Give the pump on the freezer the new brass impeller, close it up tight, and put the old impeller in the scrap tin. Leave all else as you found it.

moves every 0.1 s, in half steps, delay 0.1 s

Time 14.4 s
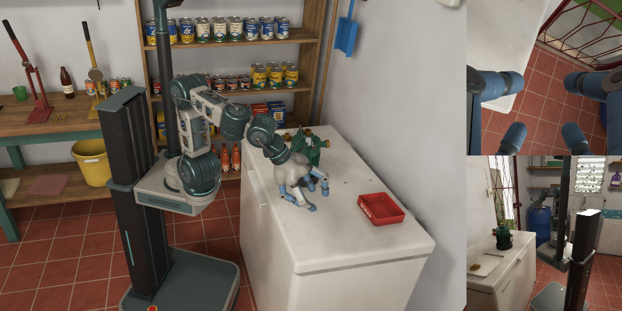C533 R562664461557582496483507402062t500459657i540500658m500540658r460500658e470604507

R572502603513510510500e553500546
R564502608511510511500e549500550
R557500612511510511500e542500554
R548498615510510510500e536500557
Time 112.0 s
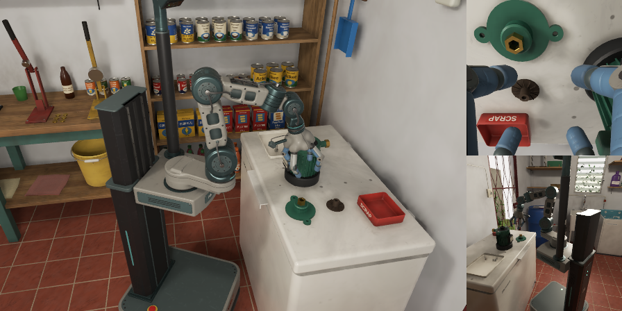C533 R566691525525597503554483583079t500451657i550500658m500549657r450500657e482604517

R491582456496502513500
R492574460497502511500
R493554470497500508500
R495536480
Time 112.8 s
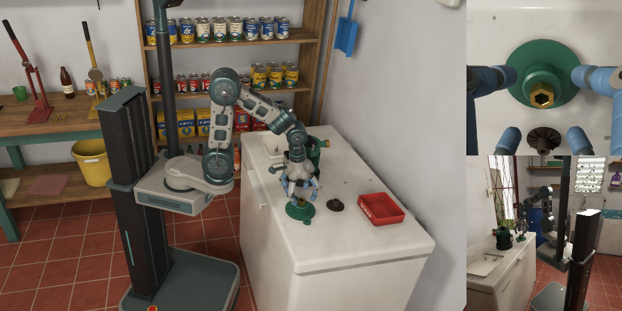C533 R564709516516599500555491583079t500451657i550500658m500549657r450500657e494604516

R503518500500500506500t500503500i496500500m500497500r503500500
R507538499500500514500t500505500i495500500m500495500r505500500
R511546497500500517500i494500500
R511540497500500517500t500505500i494500500m500495500r505500500
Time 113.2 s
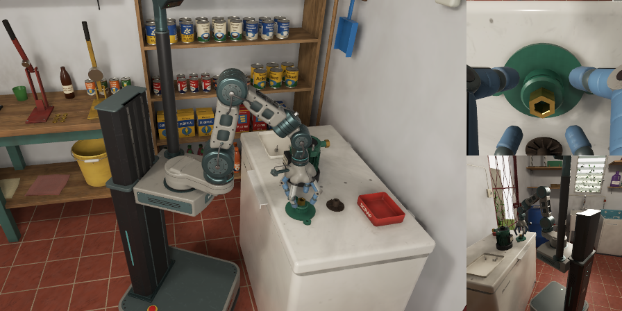C533 R565715515508600500556495583072t500455657i545500658m500545657r454500657e503605516

R507534499500500514500t500505500i494500500m500495500r505500500
R506530500500500511500i494500500m500495500r505500500
R503520500t500504500i494500500m500495500r505500500
R501512499500500503500t500504500i494500500m500495500r505500500
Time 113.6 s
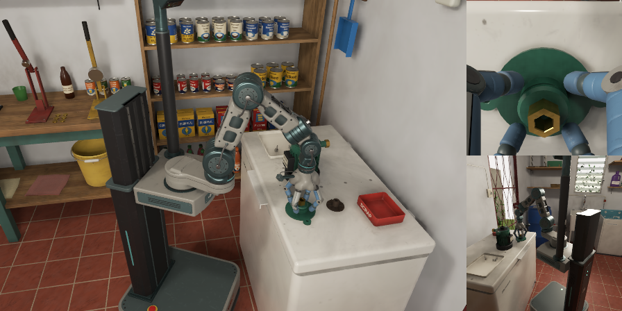C533 R566722515499600500556500583061t500460657i538500658m500540657r460500657e513608516

Rt500504500i494500500m500495500r505500500
Rt500504500i494500500m500495500r505500500
Rt500504500i499500499m500495500r505500500
Rt500504500m500499500r505500500
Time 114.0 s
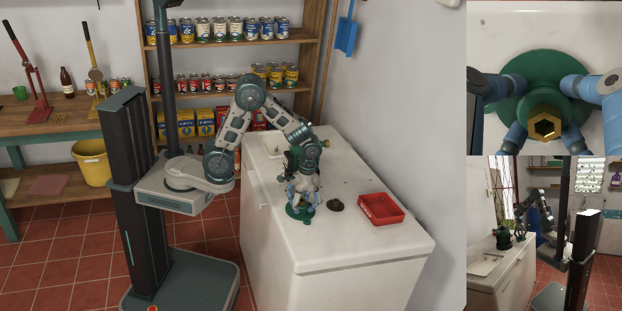C533 R566722515499600500556500583052t500464657i535500658m500535658r465500658e514608516

Rt500505498i489500496m500492497r508500497
Rt500515494i471500488m500475489r524500490
Rt500525488i457500477m500460478r538500479
Rt500528486i455500473m500457475r542500475
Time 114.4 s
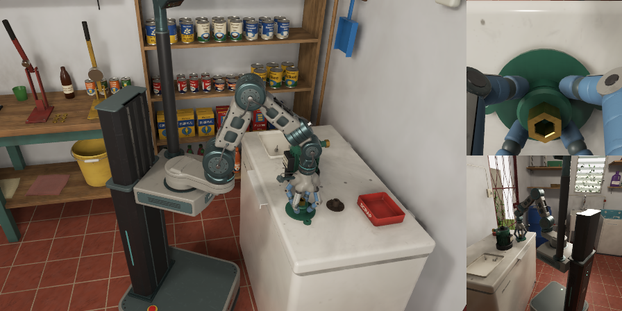C533 R566722515499600500556500583047t500467656i533500657m500533657r467500657e514608516

R500496500m500458475
R500488500i456500474
R499474501t500526487
R500454503500502497500
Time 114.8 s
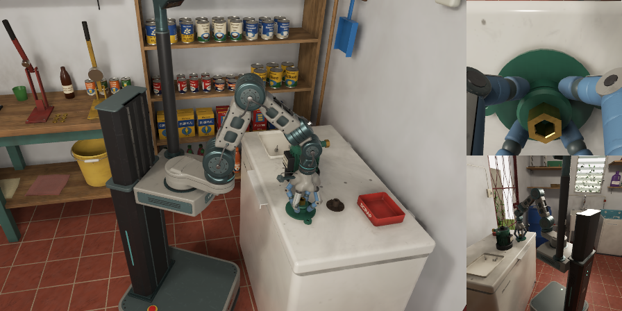C533 R566720515499600500556500583047t500467656i533500657m500533657r467500657e512608516

R501436507499502493500
R501412513500504483500
R500400520502506476500
R498394521502508470500
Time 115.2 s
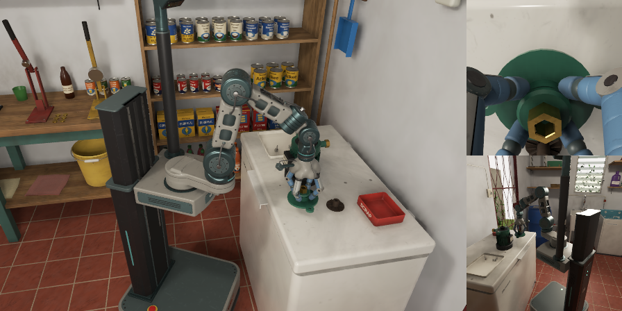C533 R566703518510599501558494581047t500467656i533500657m500533657r467500657e496604517

R500396523503508469500
R501394524503510475500
R503394525504510482500
R505400528504508490500
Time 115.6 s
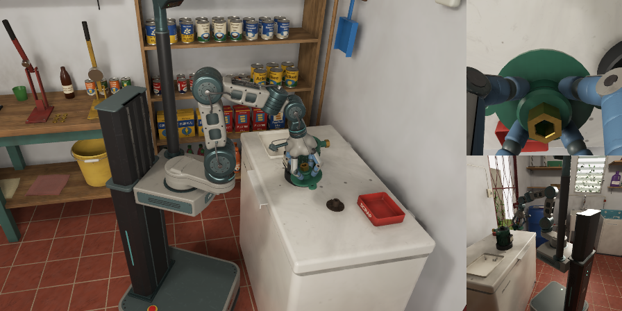C533 R567681523529596501561480576047t500467656i533500657m500533657r467500657e477604518

R507412530503506497500
R509436538506506500500
R512460552507506501500
R515480575507506507500
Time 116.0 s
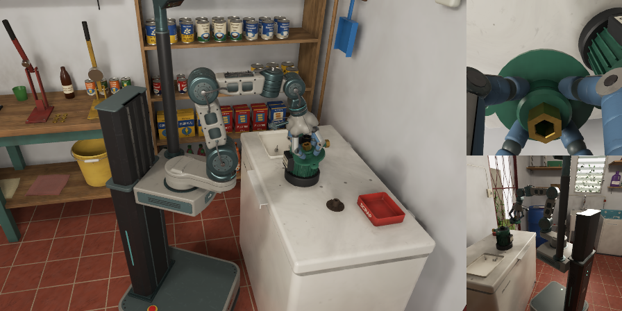C533 R569667531530595503565477573047t500467656i533500657m500533657r467500657e477605520

R517488595505506514500
R523492604503506523500
R523492601500508528500
R520494592497508528500
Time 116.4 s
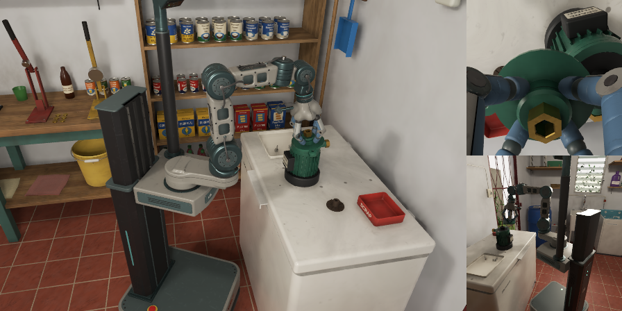C533 R572666552515599504572487568047t500467656i533500657m500533657r467500657e494603529

R516494582497506525500
R513498565497504517500
R511506545497504511500
R505512528
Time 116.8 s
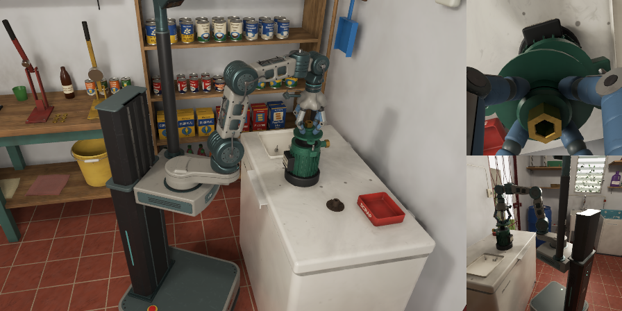C533 R575666567500600500575500566047t500467656i533500657m500533657r467500657e508605539

R501516513
R500510503500500500500
hold
hold
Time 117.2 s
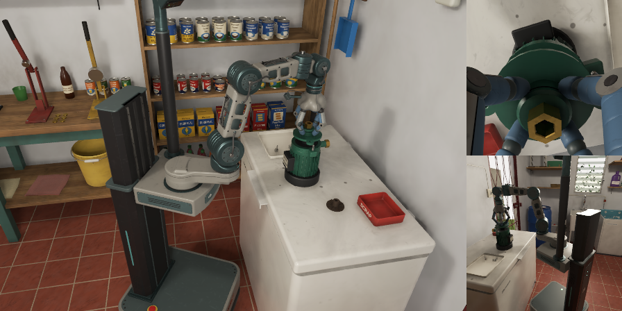C533 R575669569499600500576501565047t500467656i533500657m500533657r467500657e509606540

R499496499
hold
R499500499500504500500
R497502500500508500500t500526488i456501474m501458475r541501475
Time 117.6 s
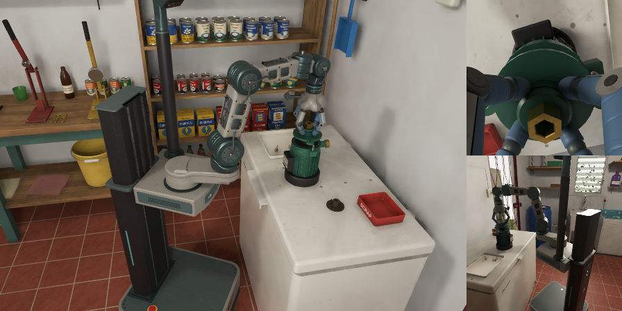C533 R575669569499600500576500565047t500467656i533500657m500533657r467500657e509606540

R497504500i456501474m501458475r541501475
R499506499i456501474m501458475r541501475
R499508499i456501474m501458475r541501475
R500510500i457501475m501458475r541501475
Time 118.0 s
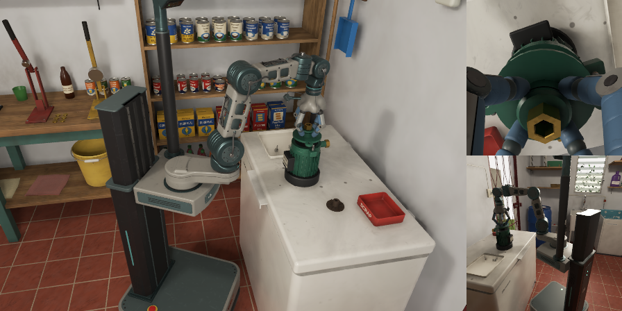C533 R575671568499600501578500563047t500467656i533500657m500533657r467500657e509606540

R500512500i457501475m501458475r541501475
R500496500500500500500i457501475m501459475r542501475
Ri457501475m501459475r542501474
Ri457501475m501459476r542501475
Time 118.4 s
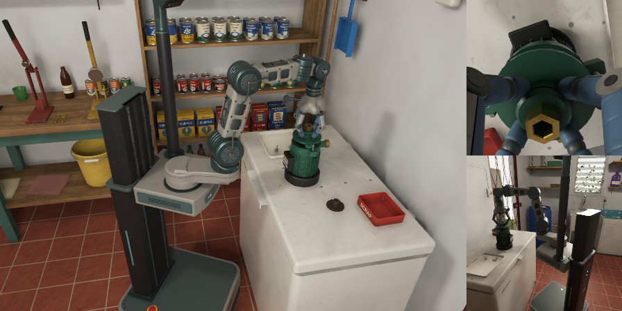C533 R575671568499600502578499562046t500467656i533500657m500532656r467500657e509606539

Ri457501475m501459476r542501475
Ri457501475m501459476r542501475
Ri457501475m502459476r542501475
R499498501i457501475m502459476r542501475
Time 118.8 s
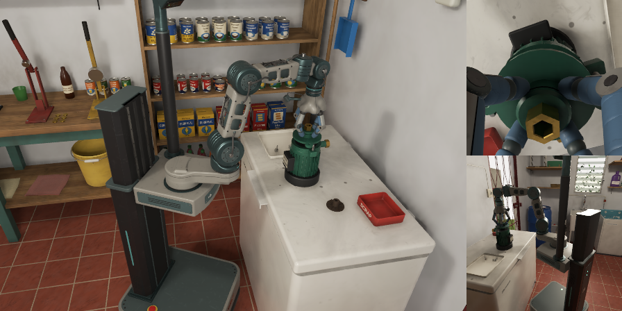C533 R575671568499600501578500563046t500467656i533500657m500532656r467500657e509606540

R499500501i457501475m502459476r542501475
R499506501i457501475m502459476r542501475
R500510500i457501475m502459475r542501474
R500512500i457501475m502459475r542501474
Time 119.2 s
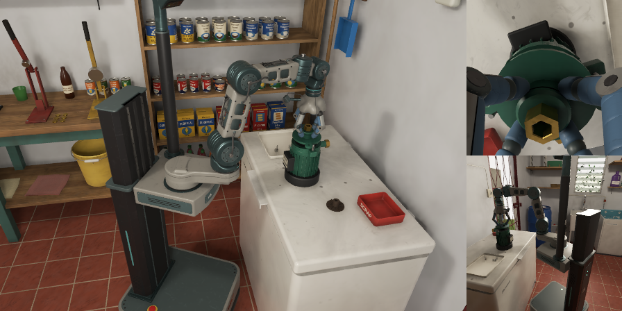C533 R575672569500600502578499563046t500467656i532500657m500532656r467500657e509605539

R500514500i458501476m502459476r542501474
R500496500500500500500i458501475m502460476
R501494501497500500500t500527487i458501476m502460477r542501474
Ri458501475m502460476r542501474
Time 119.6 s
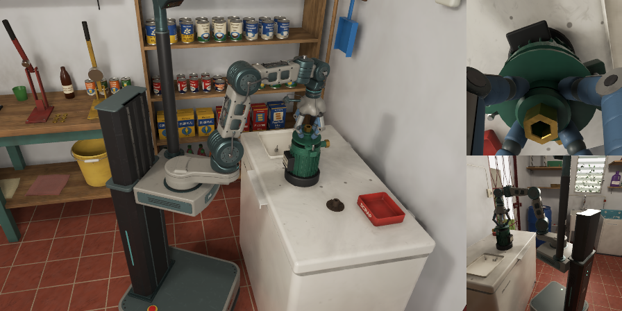C533 R575672568499600503578499562046t500466656i532500657m500532656r467500657e509606539

R500496503m502460476
Rm502460476
Ri458501476m502460477r542501474
R500498503497500500500i458501476m502460477r542501474
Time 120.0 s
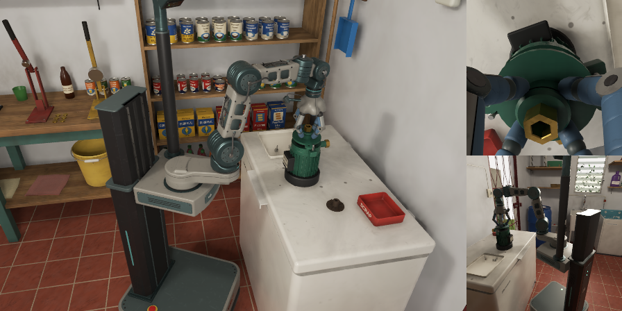C533 R575672568499600502578499562046t500466656i532500657m500532656r467500657e509606539

R499502501m502460476
R500508500m502460476
R500512500m502460477
R500514500m502460477
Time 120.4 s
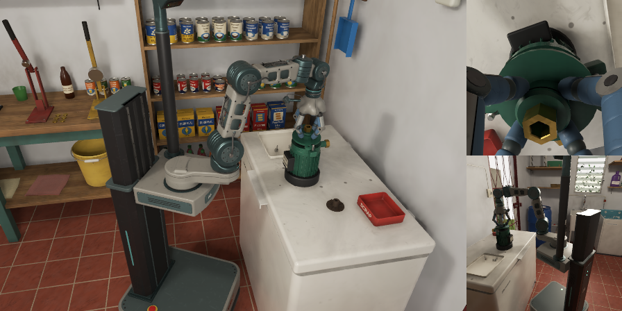C533 R575673568500600502578499562046t500466656i532500657m500532656r467500657e509605539

R501496501500500500500m502460477r543500473
R501494501496500501500m502460477
R501498501m502460476
Rm502460477
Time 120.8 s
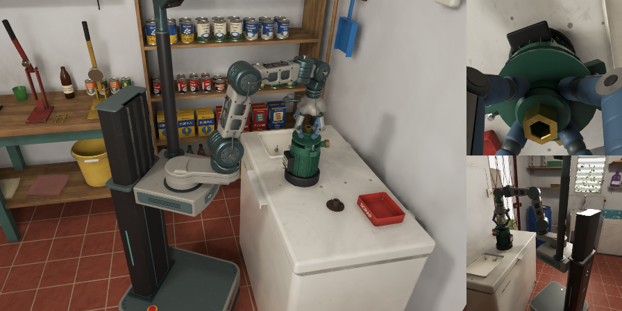C533 R575672568499600502578499562046t500466656i532500657m500532656r467500657e509606539

Rm501460477
Rm501460477
Rm501460477
Rm501460477
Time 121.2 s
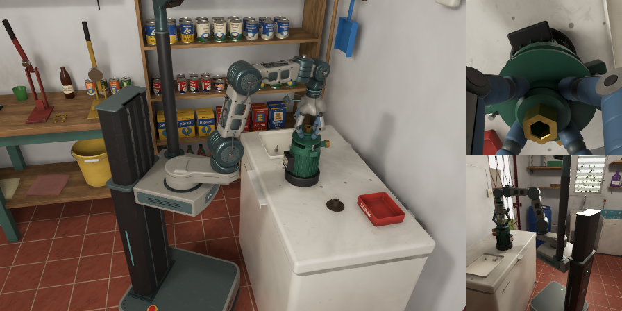C533 R575672568499600502578500562046t500466656i532500657m500532656r467500657e509606539

Rm501460477
R499498501m501460477
R500496503m501460477
R500496503m501460477
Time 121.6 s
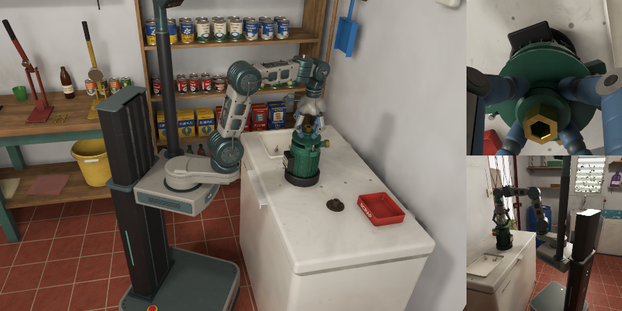C533 R575672568499600502578500562046t500466656i532500657m500532656r467500657e509606540

R501494501m501460477
R503496500m501460477
R504496499m501460477
R501494496m501460477
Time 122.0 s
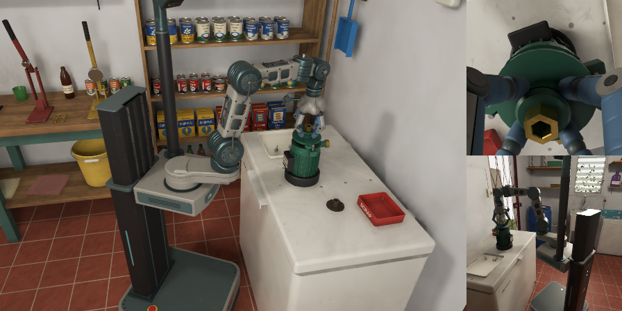C533 R575672568499600501578500562046t500467656i532500657m500532656r467500657e510606540

R501496499m501460477
R501500501m501460477
R500502503m501460477
R499502501m501460477
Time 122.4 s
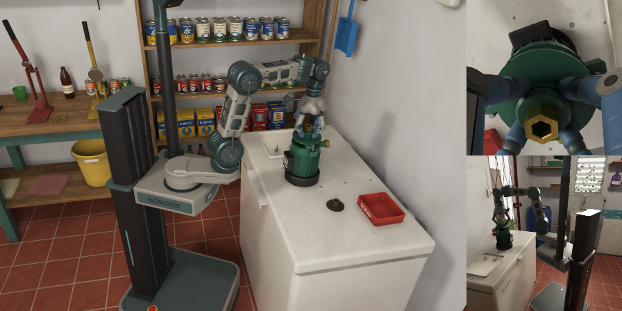C533 R575672568499600501579500562046t500467656i532500657m500532656r467500657e509606540

Rm501460476
R500502500m501460477r543500472
R500500497m501460477
R499496499m501460477
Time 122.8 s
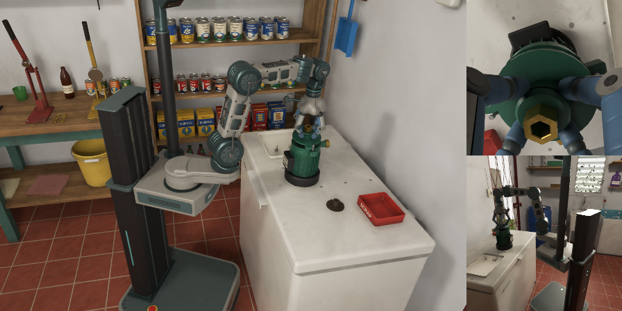C533 R575672568499600502578500562046t500467656i532500657m500532656r467500657e509606539

Rm501460477
R496496501m501460477
R496496504m501460477
Rm501460477
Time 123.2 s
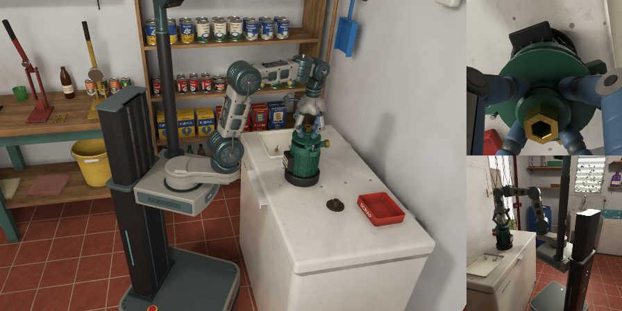C533 R575672568499600502578500562046t500467656i532500657m500532656r467500657e509605539

R499494504m501460477
Rm501460477
R500498500m502460477
R499500499m502460477
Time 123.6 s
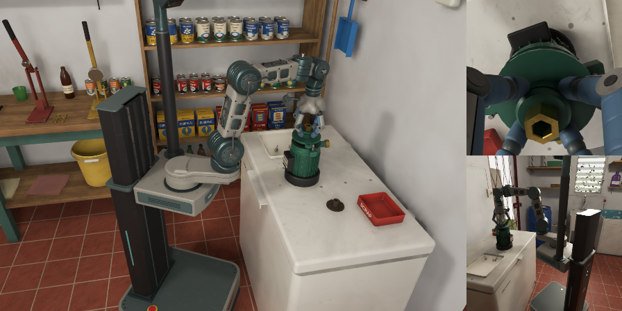C533 R575672569499600501578500562046t500467656i533500657m500532656r467500657e509605540

Rm502460477
R499500499i458499476m502460477
Ri458499476m502460477
R499496501i458499476m502460477r543499472
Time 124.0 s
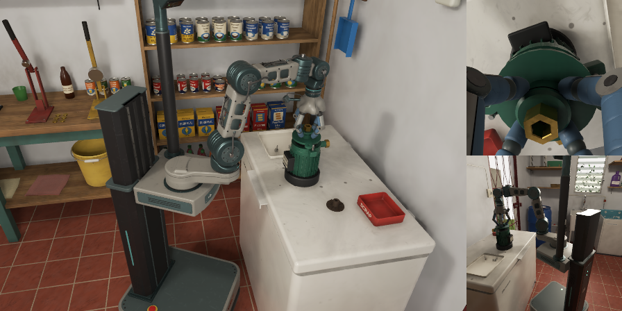C533 R575672568499600501578500562046t500467656i533500657m500532656r467500657e509605540

R501494504i458499476m502460477r543499472
R503496503i458499476m502460477r543499472
R503496500i458499476m502460477r543499472
R503494500i458499476m502460477r543499472
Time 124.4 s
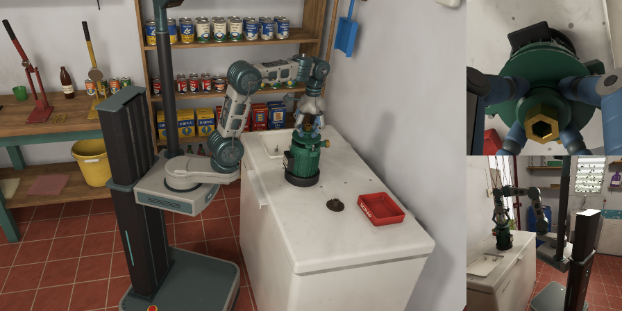C533 R575671569499600501578500562046t500467656i533500657m500532656r467500657e509606540

R503498500i458499476m502460477r543499472
R503500500i458499476m502460477r543499472
R501502501i458499476m502460477r543499472
R500502500i458499476m502460477r543499472
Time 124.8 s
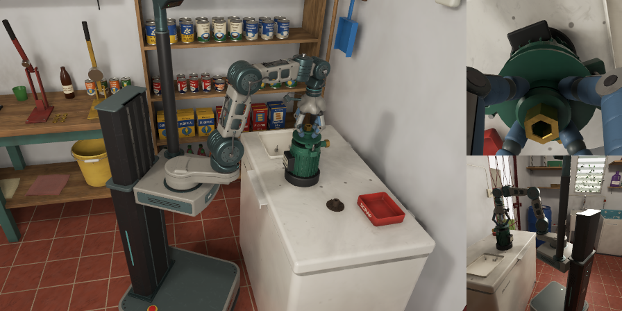C533 R575672569499600501579500562046t500467656i533500657m500532656r467500657e510606540

R497502500i458499476m502460477r543499472
Ri458499476m502460477r543499472
R497502500i458499476m502460477r543499472
R499500499497498500500i458499476m502460477r543499472
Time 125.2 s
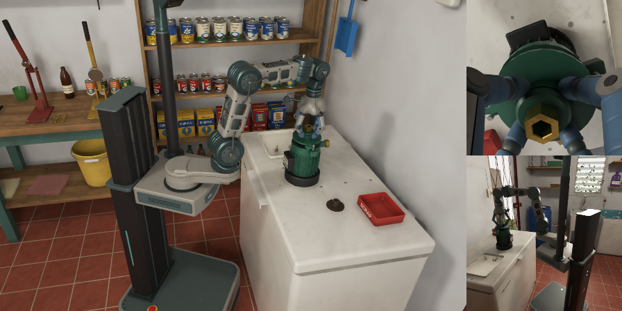C533 R575673569499600501579500562046t500467656i533500657m500532656r467500657e509606540

R499498499494502497500i458499476m502460477r543499472
R500498500492506497500i458499476m502460477r543499472
R499500501492506497500i458499476m502460477r543499472
R499502501492504497500i458499476m502460477r543499472
